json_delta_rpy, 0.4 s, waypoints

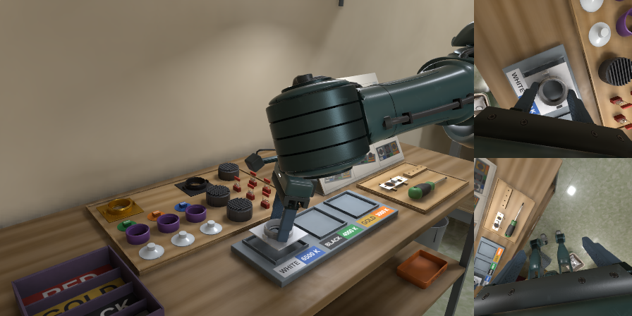R 399 -119 312, 0 0 -100, 0 -100 0, 110. L 141 486 57, -2 17 -98, 98 18 1, 56. Base. Camera -494 521 447, 93 7 -37, 8 -100 1

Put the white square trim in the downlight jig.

{"right": {"position": {"x": 0.1, "y": -0.3, "z": -0.1}}, "left": {"position": {"x": -2.8, "y": 2.9, "z": -7.3}, "rotation": {"roll": -0.1, "pitch": 0.1, "yaw": -0.1}, "grip": 0.47}}
